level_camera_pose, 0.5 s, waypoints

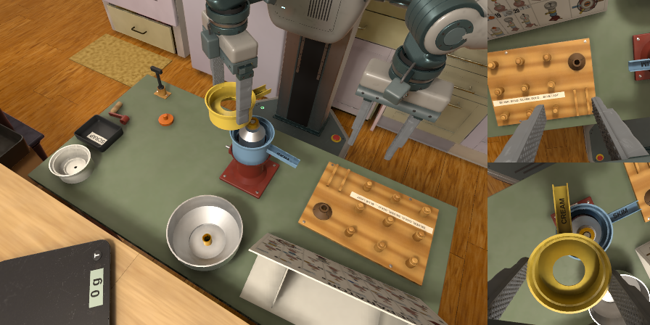R -22 448 479, 0 100 0, 45 0 -89, 105. L 260 470 380, 0 100 0, -87 0 49, 63. Base. Camera 716, 1 82 58, 100 -2 0
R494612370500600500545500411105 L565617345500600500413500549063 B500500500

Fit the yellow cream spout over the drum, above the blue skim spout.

R507614370500600500520500402099
